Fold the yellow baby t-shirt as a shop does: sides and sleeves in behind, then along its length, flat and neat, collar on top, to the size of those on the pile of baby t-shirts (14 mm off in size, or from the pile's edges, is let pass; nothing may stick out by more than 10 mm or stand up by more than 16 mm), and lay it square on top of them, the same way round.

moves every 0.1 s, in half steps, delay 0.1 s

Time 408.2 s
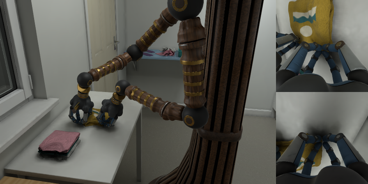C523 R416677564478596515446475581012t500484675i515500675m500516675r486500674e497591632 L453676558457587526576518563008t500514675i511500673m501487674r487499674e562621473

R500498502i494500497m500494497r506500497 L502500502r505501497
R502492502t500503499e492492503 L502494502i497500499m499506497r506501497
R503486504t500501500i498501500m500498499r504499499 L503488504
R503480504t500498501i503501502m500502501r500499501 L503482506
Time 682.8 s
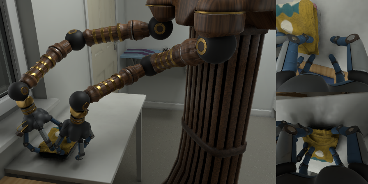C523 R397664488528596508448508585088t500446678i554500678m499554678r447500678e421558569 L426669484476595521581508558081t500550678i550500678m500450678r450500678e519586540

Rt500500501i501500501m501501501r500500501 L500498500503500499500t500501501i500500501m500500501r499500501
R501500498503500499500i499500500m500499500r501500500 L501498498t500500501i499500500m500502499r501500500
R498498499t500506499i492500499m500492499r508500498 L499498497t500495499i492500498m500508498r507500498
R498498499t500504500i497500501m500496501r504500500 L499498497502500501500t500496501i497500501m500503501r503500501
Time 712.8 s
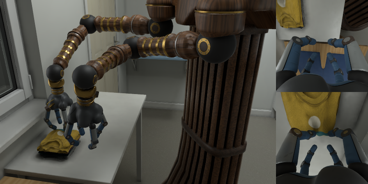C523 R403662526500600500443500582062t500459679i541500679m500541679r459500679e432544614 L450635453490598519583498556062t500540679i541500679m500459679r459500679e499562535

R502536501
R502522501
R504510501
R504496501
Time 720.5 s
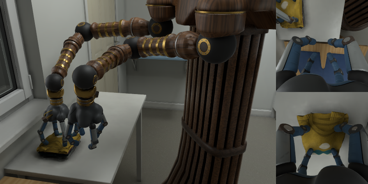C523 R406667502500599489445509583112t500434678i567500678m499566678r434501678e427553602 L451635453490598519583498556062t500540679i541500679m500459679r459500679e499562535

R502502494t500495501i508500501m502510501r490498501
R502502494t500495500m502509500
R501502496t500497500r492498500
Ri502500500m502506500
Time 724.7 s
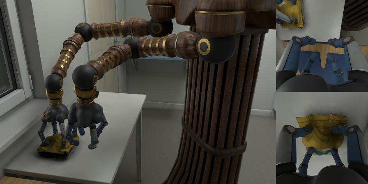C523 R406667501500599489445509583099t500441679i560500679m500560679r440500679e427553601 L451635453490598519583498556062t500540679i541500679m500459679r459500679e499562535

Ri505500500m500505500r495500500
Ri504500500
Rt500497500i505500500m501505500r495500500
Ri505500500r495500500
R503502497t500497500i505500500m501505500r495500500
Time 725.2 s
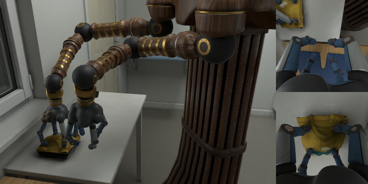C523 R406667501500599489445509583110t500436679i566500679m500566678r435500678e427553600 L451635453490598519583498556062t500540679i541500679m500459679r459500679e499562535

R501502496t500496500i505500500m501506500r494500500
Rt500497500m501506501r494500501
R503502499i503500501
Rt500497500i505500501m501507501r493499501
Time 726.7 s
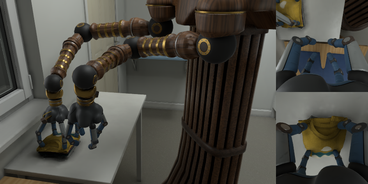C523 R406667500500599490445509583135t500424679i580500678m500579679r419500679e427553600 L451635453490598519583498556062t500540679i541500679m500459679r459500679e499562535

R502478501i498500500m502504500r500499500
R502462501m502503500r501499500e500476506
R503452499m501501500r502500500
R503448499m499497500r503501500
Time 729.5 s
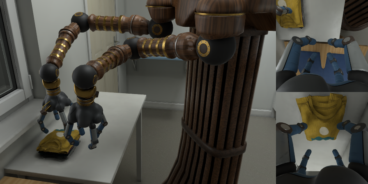C523 R407654512505599514445491583134t500423679i577500678m500577679r423500679e424539594 L450635453490598519583498556062t500540679i541500679m500459679r459500679e499563535

R503520497513500498500
R504522495e495516479
R502522494e497514484
R502520494
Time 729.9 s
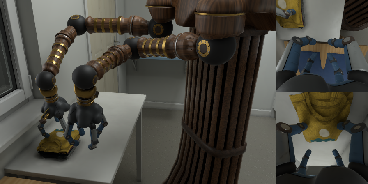C523 R407658511507597524445484582134t500423679i577500678m500577679r423500679e422542585 L450635452490598519583498556062t500540679i541500679m500459679r459500679e499562535

R502518494
R503512492
R505508493
R503506492
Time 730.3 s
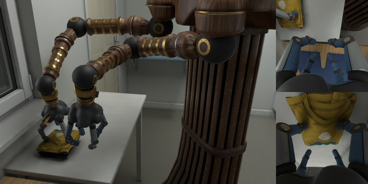C523 R407662510507597524444484582134t500424679i577500678m500577679r423500679e422544583 L450635453490598519583498556062t500540679i541500679m500459679r459500679e499562535

R503504492
R503502492i501499501
R503502491t500499500
R504502489i502498501
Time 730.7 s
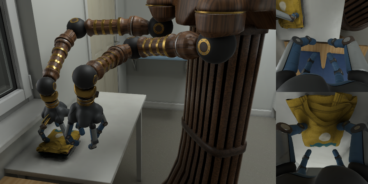C523 R407663509506597523445484582133t500424679i576501678m500577679r423500679e422545582 L451635453490598519583498556062t500540679i541500679m500459679r459500679e499562535

R504500489
R504498489
R504500489t500498501i501498500
R503500491
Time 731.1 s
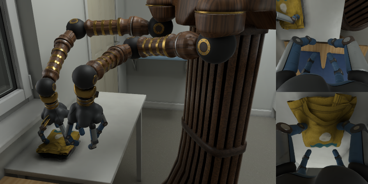C523 R407664507506597523445484582133t500424679i576501679m500577679r423500679e421546581 L450635453490598519583498556062t500540679i541500679m500459679r459500679e499562535

R505500491i502497500
R505500493t500499500
R504500495
R504500495
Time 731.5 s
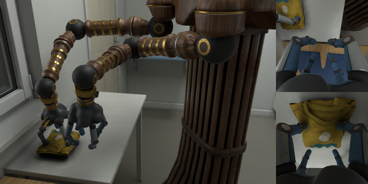C523 R408664505506597523445484582134t500423679i576500679m500577679r423500679e421546579 L450635453490598519583498556062t500540679i541500679m500459679r459500679e499562535

hold
R503498499t500499499i502499499
R503492499500500500500
R503486499497500501500e501490504
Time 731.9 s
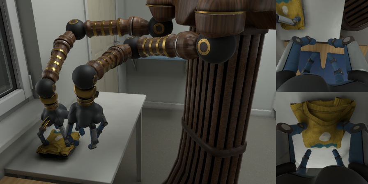C523 R408664505506597523445484582134t500423679i576500679m500577679r423500679e421546579 L450635453490598519583498556062t500540679i541500679m500459679r459500679e499562535

R502476501e501486509
R502470501498500499500e501482511
R503470499496500499500t500501500i500500501
R503468499496500501500i499501500
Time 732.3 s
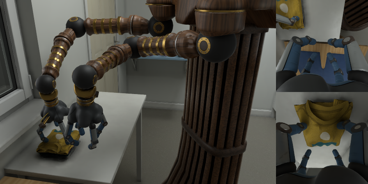C523 R408659505506597521445485582135t500422678i578499678m500577679r423500679e421543581 L450635453490598519583498556062t500540679i541500679m500459679r459500679e499562535

R502470501490500503500i499501500
R503478503483500505500i499501500
R502480505482500504500
R502480507480500504500
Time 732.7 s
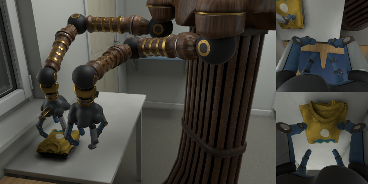C523 R408654505504599514445491583134t500423678i577500679m500577679r423500679e423540588 L450635452490598519583498556062t500540679i541500679m500459679r459500679e499562535

R502482507479500505500
R502482505479500505500
R502484505480500504500e520502558
R501484509480500504500
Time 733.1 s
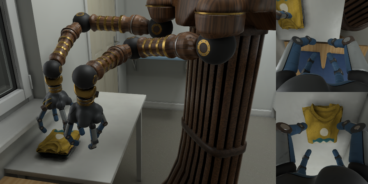C523 R408650506500600498445501583134t500423678i577500679m500577679r423500679e427539601 L450635453490598519583498556062t500540679i541500679m500459679r459500679e499562535

R499484508481500506500
R501486509481500506500
R501488509480500504500
R501490509482500504500
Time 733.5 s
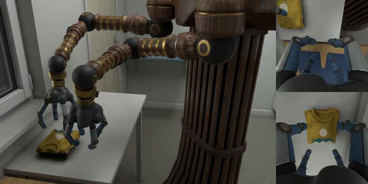C523 R407647507496599484445512582134t500423678i577500679m500577679r423500679e432540614 L450635453490598519583498556062t500540679i541500679m500459679r459500679e498563535

R501494504489500502500
R502498501
hold
hold
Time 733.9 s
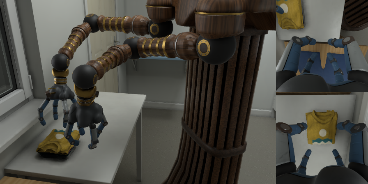C523 R407646508495597475444518581134t500423678i577500679m500577679r423500679e436543621 L451635453490598519583498556062t500540679i541500679m500459679r459500679e498563535

R500498481507500498500t500497500i502500500m500502500r498500500
R496500463514500496500e463486430
R495502454518500498500t500495500i505500500m500505500r495500500
R495502458520500498500t500498500i502500500m500503500r498500500
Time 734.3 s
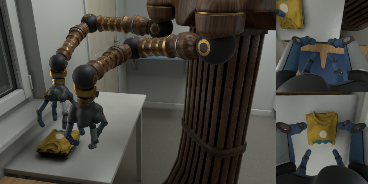C523 R406646505497598479444515582137t500421678i578500679m500578679r422500679e432542614 L451635453490598519583498556062t500540679i541500679m500459679r459500679e498562534

R496506463518500496500t500495500i506500500m500506500r494500500
R495506465518500496500t500499500i502500500m500502500r498500500
R498508468518500496500t500494500i507500500m500506500r494500500
R498508470518498496500i505500500r495500500
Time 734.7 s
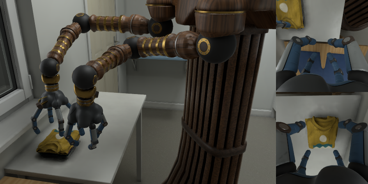C523 R405648497500600493445505583146t500417679i583500679m500583679r417500679e425540597 L450635453490598519583498556062t500540679i541500679m500459679r459500679e499562535

R497510472518498498500
R498512474518500498500
R499512478518500498500e490504431
R500514483518500496500e492504432
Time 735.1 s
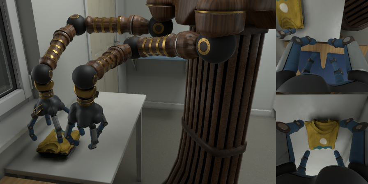C523 R404650492503600507444496583155t500412679i587500679m500587679r412500679e422541581 L450635453490598519583498556062t500540679i541500679m500459679r459500679e499562535

R500514487518500496500
R501514490518500498500
R503520492513498498500
R502524494509500499500
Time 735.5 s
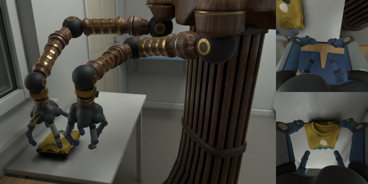C523 R403654489506598520444486582155t500412679i588500679m500587679r412500679e420542568 L450635453490598519583498556062t500540679i541500679m500459679r459500679e499562535

R501528498506500500500
R501530498504500499500
R503528497504500499500
R503524497504500499500
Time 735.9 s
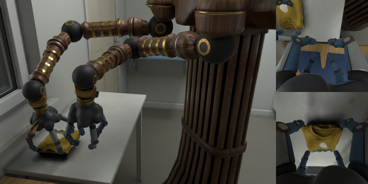C523 R403660489507596526444483581155t500412679i588500679m500587679r412500679e420547562 L450635453490598519583498556062t500540679i541500679m500459679r459500679e499562535

R503516503e501506490
R504508508497500501500e500500506
R505504510495500502500
R505504510495500502500
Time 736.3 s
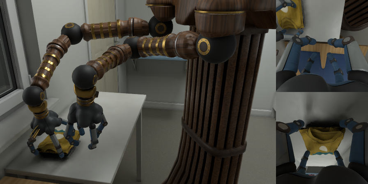C523 R403664489508596527444482581155t500412679i588500679m500587679r412500679e420549561 L450635452490598519583498556062t500540679i541500679m500459679r459500679e499562535

R503504510492500504500
R502506505489500502500
R505506504487500502500
R503506503484500503500
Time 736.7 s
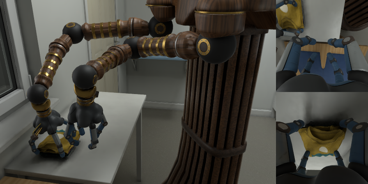C523 R404666491506598521444486581155t500412679i588500679m500587679r412500679e420549567 L450635453490598519583498556062t500540679i541500679m500459679r459500679e499562535

R503506503484500503500
R503502503487500502500
R505500504
R503500503497500501500m500501500
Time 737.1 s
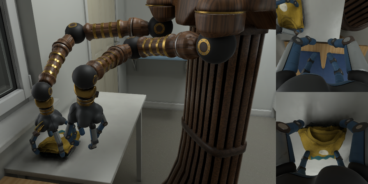C523 R404667492504599510444494583155t500412679i588500679m500587679r412500679e421551576 L450635453490598519583498556062t500540679i541500679m500459679r459500679e499562535

R502500505
R502498507
R504498508
R504498508r500501500
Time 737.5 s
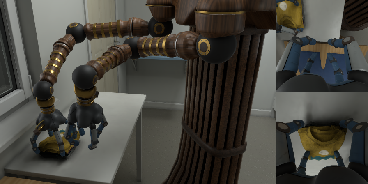C523 R404667493504599509444494583155t500412679i588500679m500588679r412500679e421550578 L450635452490598519583498556062t500540679i541500679m500459679r459500679e499562535

R504498508500502500500
R504498508m500501500
R502498507
R502498505
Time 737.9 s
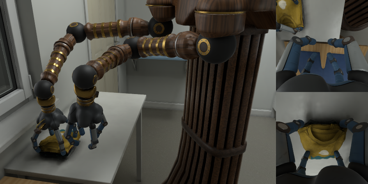C523 R404667495504599509445494583156t500412679i588500679m500588679r412500679e422550579 L450635453490598519583498556062t500540679i541500679m500459679r459500679e499562535

R503498503
hold
R503496499507500498500r499500500
R501494496514500496500e494494456
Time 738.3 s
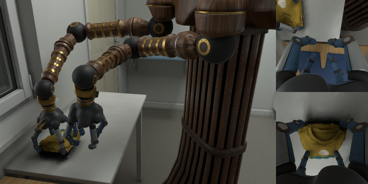C523 R404667496504599509445494583156t500412679i588500679m500588679r412500679e422550580 L450635453490598519583498556062t500540679i541500679m500459679r459500679e499562535

R500490494518500498500
R500488494518500498500
R502488494518500498500r501500500
R503490492516500497500
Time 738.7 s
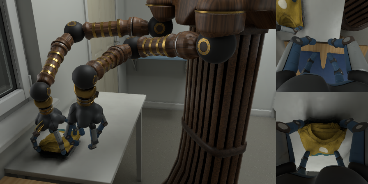C523 R404665495506598521444486582156t500412679i588500679m500588679r412500679e421548571 L450635452490598519583498556062t500540679i541500679m500459679r459500679e499562535

R500492487511500498500
R500494483
R498496480502500501500
R498496480502500501500
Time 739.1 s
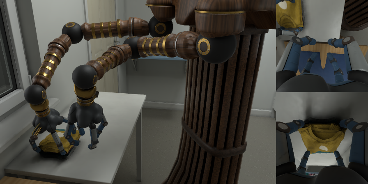C523 R404664493508595529444481581156t500412679i588500679m500588679r412500679e420549563 L450635453490598519583498556062t500540679i541500679m500459679r459500679e499562535

R500490487500500500500
R502482494497500501500
R503474499495500502500e499482515
R503466499493500502500e499476516
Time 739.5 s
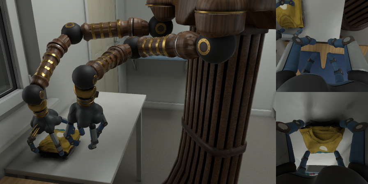C523 R403662491508596528444481581156t500412679i588500679m500588679r412500679e420548561 L450635452490598519583498556062t500540679i541500679m500459679r459500679e499562535

R503458499493500502500
R503456497493500502500
R503472499
R503490499
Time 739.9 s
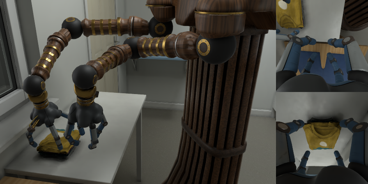C523 R403654490506597523444484582156t500412679i588500679m500588679r412500679e420542567 L450635453490598519583498556062t500540679i541500679m500459679r459500679e499562535

hold
hold
R505492510493500502500
R507488522486500504500
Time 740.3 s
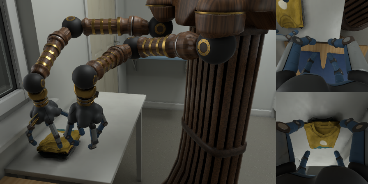C523 R403653490507597523445484582156t500412679i588500679m500588679r412500679e420542567 L450635453490598519583498556062t500540679i541500679m500459679r459500679e499562535

R507486528482500504500
R507486528482500504500
R508486526482500504500e511492567
R509486524482500504500
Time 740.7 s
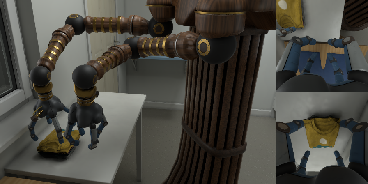C523 R404650496503599511445493583156t500412679i588500679m500588679r412500679e422540582 L451635453490598519583498556062t500540679i541500679m500459679r459500679e499562535

R509486524482500504500
R509488524482500504500
R508488526482500504500
R508488526482500504500
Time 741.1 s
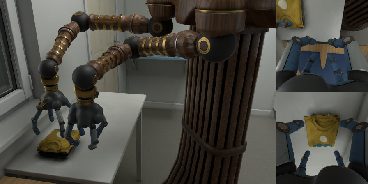C523 R405648500500600497445502583156t500412679i588500679m500588679r412500679e425538597 L450635453490598520583498556062t500540679i541500679m500459679r459500679e499562535

R509486524482500504500
R509486524482500504500e530504567
R508488526482500504500
R509488524482500504500
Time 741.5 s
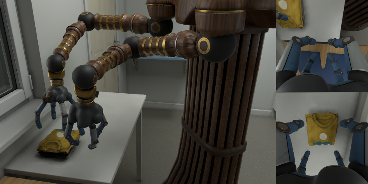C523 R406645506496598483444512582156t500412679i588500679m500588679r412500679e431539613 L450635453490598519583498556062t500540679i541500679m500459679r459500679e499562535

R506492515
hold
hold
hold
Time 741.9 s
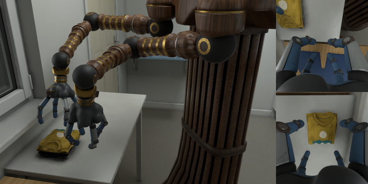C523 R407644509494597475444518581156t500412679i588500679m500588679r412500679e436541621 L451635453490598519583498556062t500540679i541500679m500459679r459500679e498562534

R503500503507500498500 L502498494499500504500
R504502508514500496500 L503498491495500507500
R504504508518500496500 L503498484495502509500
R504508506520500496500 L502500482495502509500
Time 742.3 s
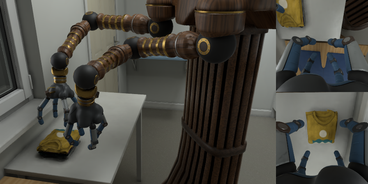C523 R407644510496598479444515582156t500412679i588500679m500588679r412500679e435539619 L450635452487598518583500556062t500540679i541500679m500459679r459500679e499563535

R503510503520500496500 L503500480492500510500
R501510503518502496500 L503500478492500512500
R503510503518500496500e479490450 L503500478491502514500
R503512503520500496500 L504498476491502514500
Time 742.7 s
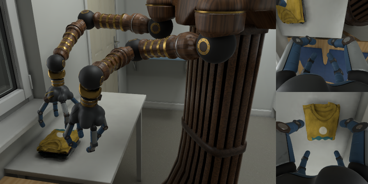C523 R407647512499600494445505584156t500412679i588500679m500588679r412500679e430537610 L450635447480597513583510555062t500540679i541500679m500459679r459500679e501566535

R504514501520500496500 L503498473490502516500
R503514499518500496500 L503500473490502516500
R503516499518500496500 L503500473490502516500
R503518499518500496500 L503500472490502518500
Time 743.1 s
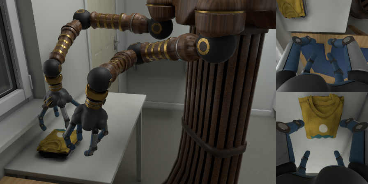C523 R407650513502600508445495583156t500412679i588500679m500588679r412500679e426536599 L450635442470595507582523552062t500540679i541500679m500459679r459500679e503570536

R503518497518500496500 L504500470490500518500
R503518497518500496500 L502500469488500517500
R503520497511500498500 L502500471488502517500
R501524496 L503500472490502518500e510526497
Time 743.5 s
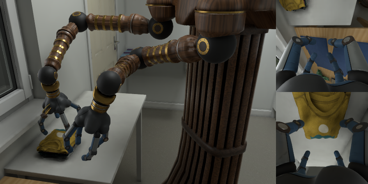C523 R408654513506597522445485582156t500412679i588500679m500588679r412500679e423538589 L449635435458591499579537549062t500540679i541500679m500459679r459500679e506576536

R501526496e496516486 L503500472490502518500e508524496
R504524495 L503500472488502517500
R504518495 L503500472488502517500
R504512495 L503500472490502518500
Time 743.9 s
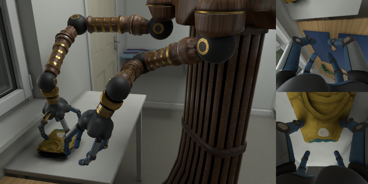C523 R407660513507597523445484582156t500412679i588500679m500588679r412500679e422541585 L449635429447584493574551544062t500540679i541500679m500459679r459500679e509582535

R502508494 L502500475490502516500
R502506494 L502500475491500514500
R502504494 L502502475491500514500
R502502494 L502500477493502514500
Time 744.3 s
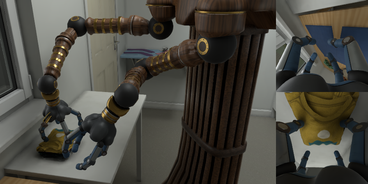C523 R408663512506597523445484582156t500412679i588500679m500588679r412500679e422543585 L449635423437577487568562539062t500540679i541500679m500459679r459500679e512589534

R505502493 L503500480494502513500
R505502491t500499501 L504500482492500510500
R503500491 L503500484493500508500
R503500492 L503500486495500507500
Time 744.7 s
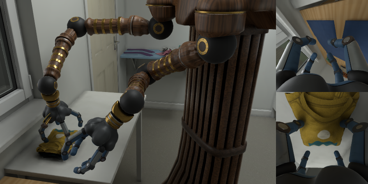C523 R408663510506597523445484582156t500412679i587500679m500588679r412500679e422544584 L448635419430570484563570534062t500540679i541500679m500459679r459500679e515595532

R504500495i501499500 Le497504497
L503500497499500502500
hold
R503498499t500499499
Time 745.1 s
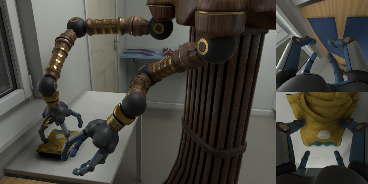C523 R408663510506597523445484582156t500412680i587500679m500588679r412500679e422544583 L448635417428567482560573533062t500540679i541500679m500459679r459500679e515597532

R503494499i502499500
R503490499498500499500
R503482499497500501500
R503472499497500501500
